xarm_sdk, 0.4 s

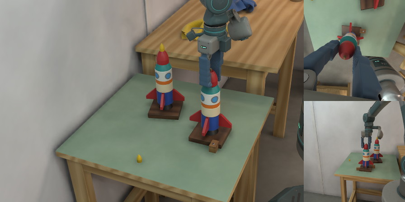R 425 267 210, 0 0 -100, -28 -96 0, 40. Base. Camera 151 1320 823, 36 -77 -54, -92 -38 -7
arm.set_servo_cartesian([425.4, 266.9, 210.1, 179.8, 0.0, -16.0])
arm.set_gripper_position(382)
base.move(0.0, 0.0, 0.0)

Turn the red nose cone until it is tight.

arm.set_servo_cartesian([412.7, 279.3, 210.6, 179.6, 0.1, -70.2])
arm.set_gripper_position(305)
base.move(0.1, -0.1, 0.0)
